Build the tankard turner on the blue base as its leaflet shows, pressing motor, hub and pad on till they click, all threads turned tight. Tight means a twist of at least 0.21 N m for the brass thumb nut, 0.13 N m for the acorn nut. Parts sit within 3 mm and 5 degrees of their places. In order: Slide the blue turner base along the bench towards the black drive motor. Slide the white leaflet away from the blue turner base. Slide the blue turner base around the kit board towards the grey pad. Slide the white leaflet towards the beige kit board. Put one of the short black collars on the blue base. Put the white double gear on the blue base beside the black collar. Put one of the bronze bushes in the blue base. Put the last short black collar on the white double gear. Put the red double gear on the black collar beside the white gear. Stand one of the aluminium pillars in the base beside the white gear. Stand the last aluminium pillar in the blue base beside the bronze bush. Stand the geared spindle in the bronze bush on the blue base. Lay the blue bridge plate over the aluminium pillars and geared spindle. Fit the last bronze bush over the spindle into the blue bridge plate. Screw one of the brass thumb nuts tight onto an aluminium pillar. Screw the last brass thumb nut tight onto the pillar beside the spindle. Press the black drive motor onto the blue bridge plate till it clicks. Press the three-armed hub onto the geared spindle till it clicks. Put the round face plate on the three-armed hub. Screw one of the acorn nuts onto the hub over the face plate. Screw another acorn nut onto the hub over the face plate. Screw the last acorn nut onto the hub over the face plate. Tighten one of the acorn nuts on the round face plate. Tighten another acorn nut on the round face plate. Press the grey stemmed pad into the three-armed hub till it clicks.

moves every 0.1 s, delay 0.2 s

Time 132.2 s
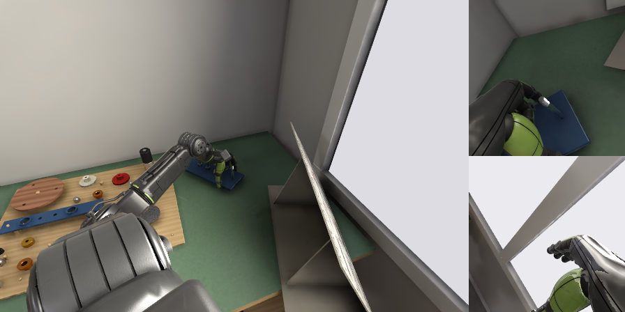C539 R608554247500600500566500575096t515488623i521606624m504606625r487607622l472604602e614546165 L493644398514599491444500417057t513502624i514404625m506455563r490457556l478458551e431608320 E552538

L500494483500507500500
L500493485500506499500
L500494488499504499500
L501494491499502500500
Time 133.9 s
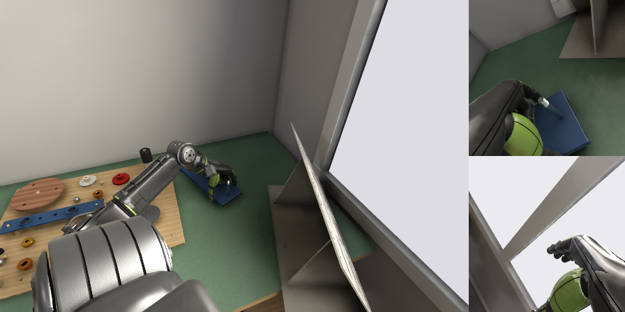C539 R608554247500600500566500575096t515488623i521606624m504606625r487607622l472604602e614546165 L491644380512598487424501435057t513502624i512404625m506455563r490457556l478458551e424609311 E552538

L501495477499506499500
L501495477499506499500
L500495477500506500500
L501495477500505500500
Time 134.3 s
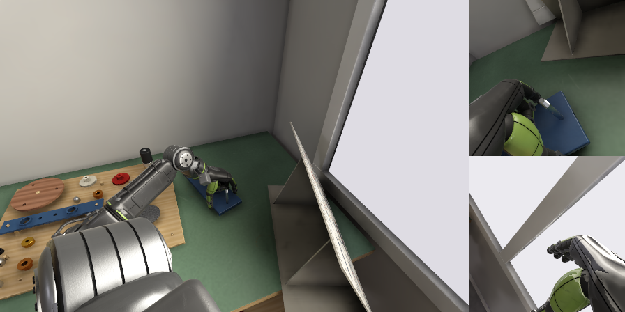C539 R608554247500600500566500575096t515488623i521606624m504606625r487607622l472604602e614546165 L490644372510598486418500442057t514502625i511404625m506455563r490457556l478458551e421609307 E552538

L501496477499505499500
L501496476499505499500
L501495476499504500500t506451494
L502495476499504500500
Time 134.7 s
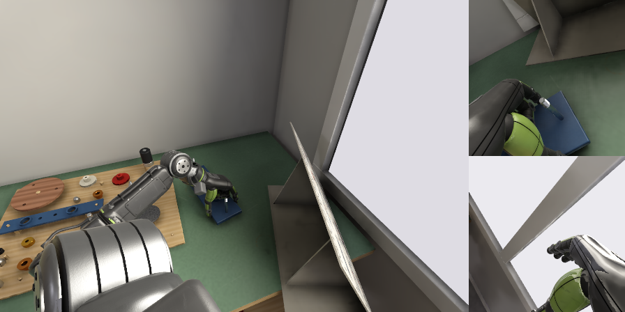C539 R608554247500600500566500575096t515488623i521606624m504606625r487607622l472604602e614546165 L490644364509599486414501449057t515502625i511404625m506455563r490457556l478458551e418610302 E552538

L503495476499504499500
L503496477499504499500
L502496478499503500500t504451494
L502496477499503500500
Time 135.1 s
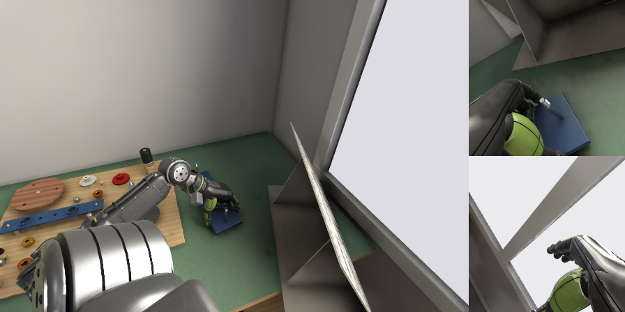C539 R608554247500600500566500575096t515488623i521606624m504606625r487607622l472604602e614546166 L491644355508599485411501455057t516502625i511404625m506455563r490457556l478458551e417610298 E552538

L503496477499503500500
L503496477499503500500
L504495477
L504496477499502500500t503452494
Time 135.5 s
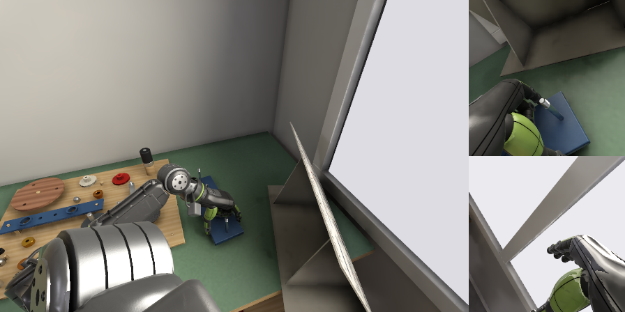C539 R608554247500600500566500575096t515488623i521606624m504606625r487607622l472604602e614546166 L492645347507599485409500459057t515502625i511404625m506455563r490457556l478458551e415611293 E552538

L504496477499502500500
L504496477499502500500
L504496477499502499500
L504496477499502499500
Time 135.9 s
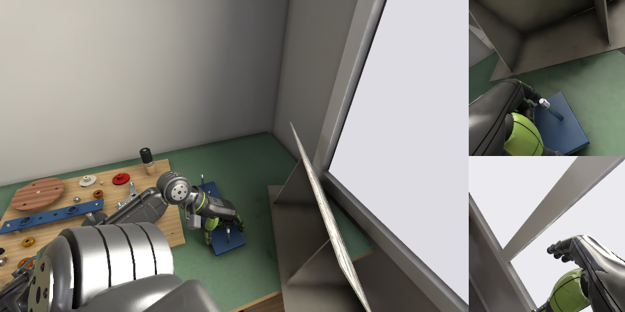C539 R608554247500600500566500575096t515488623i521606624m504606625r487607622l472604602e614546166 L494645339507599484408500461057t514502624i511404625m506455563r490457556l478458551e414611289 E552538

L504496478499502500500
L504496479499502500500
L503496482
L503496486
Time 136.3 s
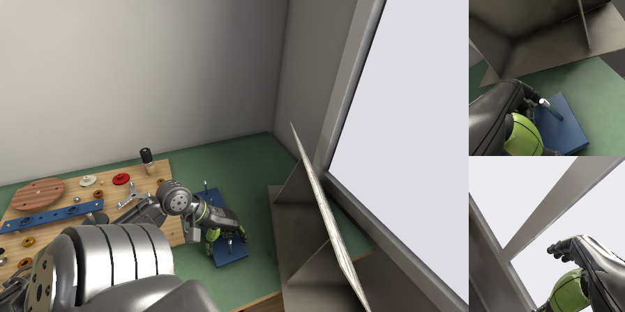C539 R608554247500600500566500575096t515488623i521606624m504606625r487607622l472604602e614546166 L495645331507598484407500464057t513502624i511404625m506455563r490457556l478458551e413611285 E552538

L502496489499501500500
L501498492
L501501495t504452494i508551494
L501502496
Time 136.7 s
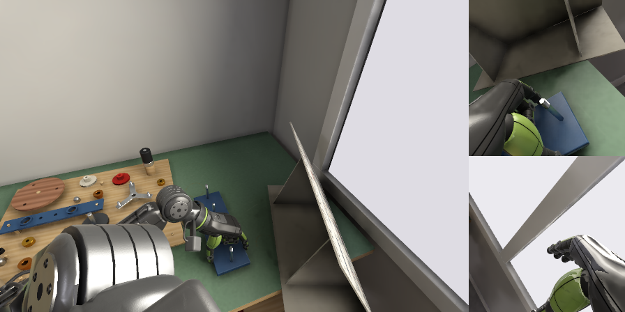C539 R608554247500600500566500575096t515488623i521606624m504606625r487607622l472604602e614546166 L496645328506598484406500465057t513502624i511404625m506455563r490457556l478458551e412611283 E552538

L500502496
hold
hold
hold
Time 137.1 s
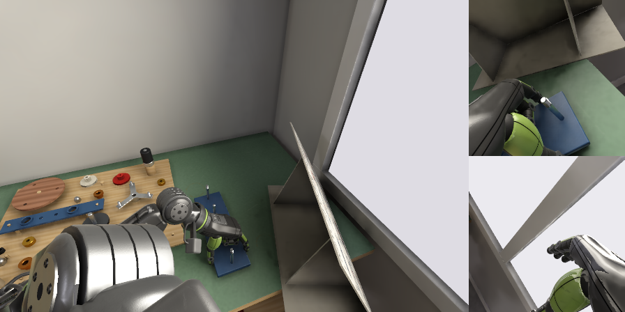C539 R608554247500600500566500575096t515488623i521606624m504606625r487607622l472604602e614546167 L496646328507599484407501464057t514502624i514404625m506455563r490457556l478458551e413611283 E552538

L500495499500500500500
hold
hold
hold
hold
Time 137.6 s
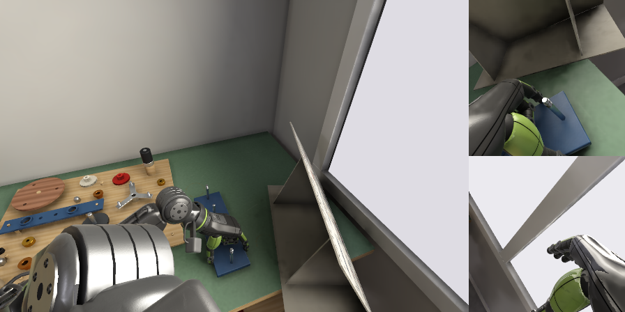C539 R608554247500600500566500575096t515488623i521606624m504606625r487607622l472604602e614546166 L496646328507599485407501464057t515502625i515404626m506455563r490457556l478458551e413611282 E552538

L500494499500500500500
hold
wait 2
L500500498t500461497i502541497
Lt500485501i501516501
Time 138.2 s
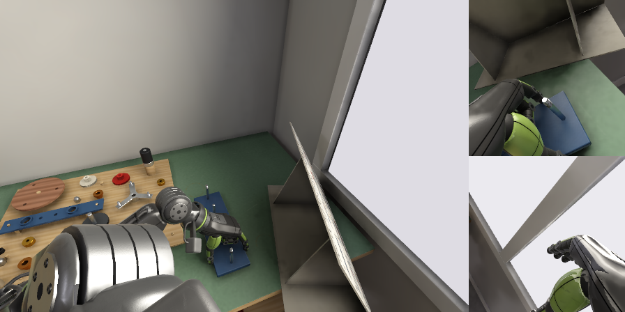C539 R608554247500600500566500575096t515488623i521606624m504606625r487607622l472604602e614546167 L496645329507599485407501463057t515502625i516404626m506455563r490457556l478458551e413611282 E552538

Lt500501500i500499500
L500498499t501503500i501497500
Lt501504500i501495500
Lt501507499i501492498m500501505r500500503l500500502
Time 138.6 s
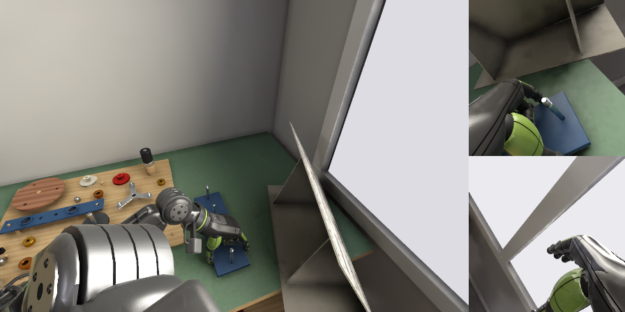C539 R608554247500600500566500575096t515488623i521606624m504606625r487607622l472604602e614546167 L496646329507599485407501463060t514504624i515402625m506455563r490457556l478458551e413611283 E552538

Lt500507498i500494498m500500506r500500504l500501503
Lt500504499m500499507r500502504l500501504
Lm500500506r500502506l501502506
Lm500501505r500502505
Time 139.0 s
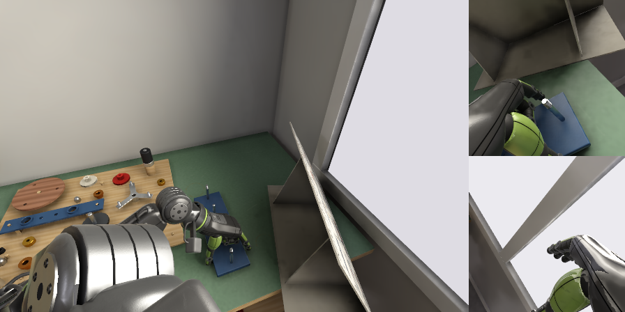C539 R608554247500600500566500575096t515488623i521606624m504606625r487607622l472604602e614546167 L496645329507599485407501464071t515511623i516395624m506456568r490457559l478459553e413611283 E552538

Lr500501504
Lm500500502r500500502
Lr500500502l500500501
hold
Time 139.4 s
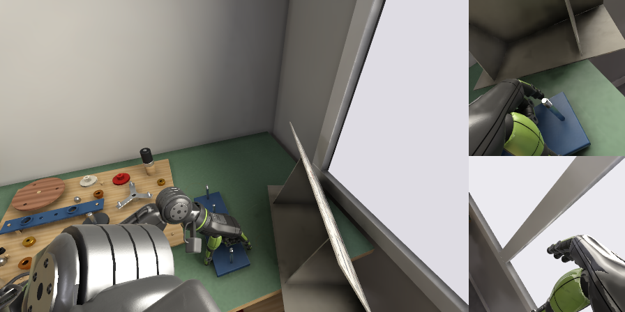C539 R608554247500600500566500575096t515488623i521606624m504606625r487607622l472604602e614546167 L496645329507599485407501464072t515512623i516394623m506456574r490459565l479461559e412611283 E552538

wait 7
L500495498499501500500
L500489497
L500482498
L500475501
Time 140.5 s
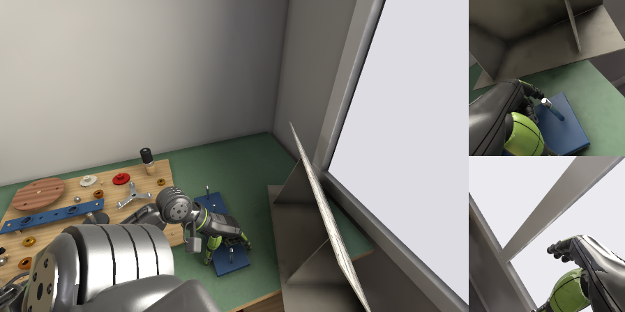C539 R608554247500600500566500575096t515488623i521606624m504606625r487607622l472604602e614546167 L496644328507598484406500465072t515512623i516394623m506456574r490459566l478461559e412611284 E552538

L497473507499501500500
L494475516497500499500
L489483529495500498500
L485491541494500498500
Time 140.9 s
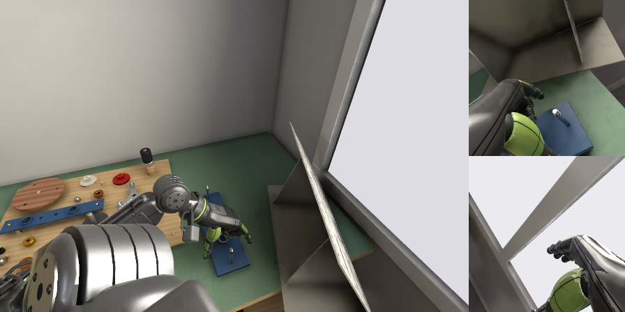C539 R608554247500600500566500575096t515488623i521606624m504606625r487607622l472604602e614546167 L495634330507598483406500465072t515512623i516394623m506456574r490459566l478461559e411608291 E552538

L483495546494500498500
L482495547493499498500
L482495546493499498500
L482495546494500498500
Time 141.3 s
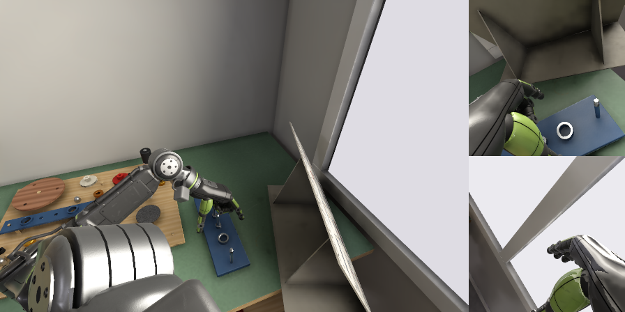C539 R608554247500600500566500575096t515488623i521606624m504606625r487607622l472604602e614546167 L489630347510596474406500465072t515512623i516394623m506456574r490459566l478461559e413604302 E552538

L482496545494500498500
L483498544493499498500
L485506536493499498500
L489515527493499497500
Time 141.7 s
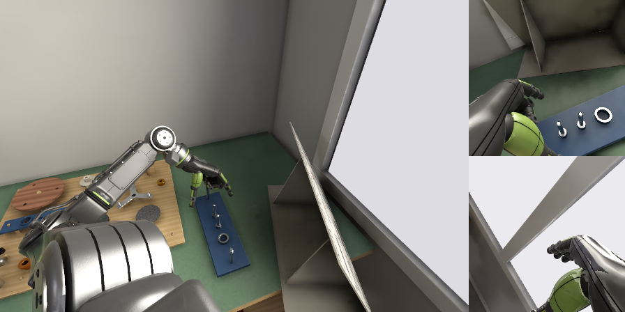C539 R608554247500600500566500575096t515488623i521606624m504606625r487607622l472604602e614546167 L481629367514592464407500465072t515512623i516394623m506456574r490459566l478461559e417598316 E552538

L492517518494500498500
L494514511495500499500
L497508505
hold
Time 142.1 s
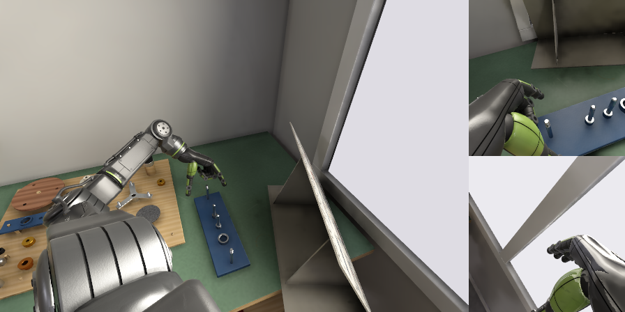C539 R608554247500600500566500575096t515488623i521606624m504606625r487607622l472604602e614546166 L477634377517587454407500464072t515512623i516394623m506456574r490459566l478461559e422596324 E552538

hold
hold
hold
hold
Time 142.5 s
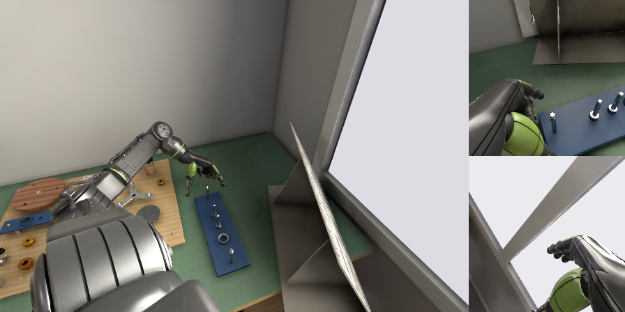C539 R608554247500600500566500575096t515488623i521606624m504606625r487607622l472604602e614546166 L476636378518586453407500464072t515512623i516394623m506456574r490459566l478461559e423596324 E552538

L500499499
L501500498
hold
hold
hold
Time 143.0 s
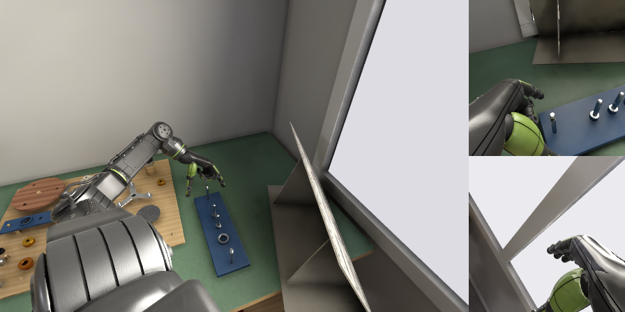C539 R608554247500600500566500575096t515488623i521606624m504606625r487607622l472604602e614546167 L476637378518587453407499464072t515512623i516394623m506456574r490459566l478461559e423597324 E552538

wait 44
L500499499
L500502499500500499500
L500504499
L500504498
L500504498
L500505498
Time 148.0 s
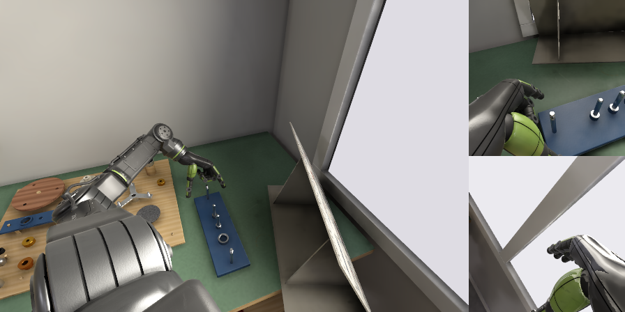C539 R608554247500600500566500575096t515488623i521606624m504606625r487607622l472604602e614546167 L477638378518586453407500464072t515512623i516394623m506456574r490459566l478461559e423597324 E552538

L501504498
L501504499
L500504499
L500504499
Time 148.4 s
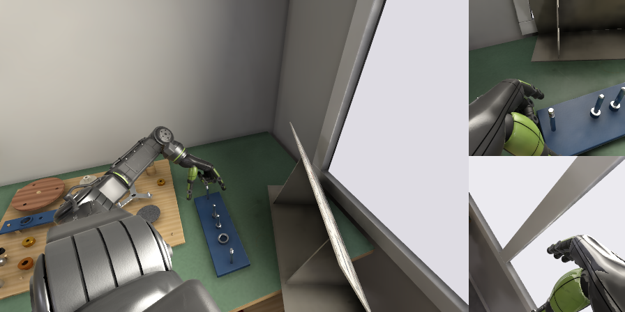C539 R608554247500600500566500575096t515488623i521606624m504606625r487607622l472604602e614546167 L477640378518586453407500464072t515512623i516394623m506456574r490459566l478461559e424598324 E552538

L500504499
L500504498
L500504498501500500500
L500504499
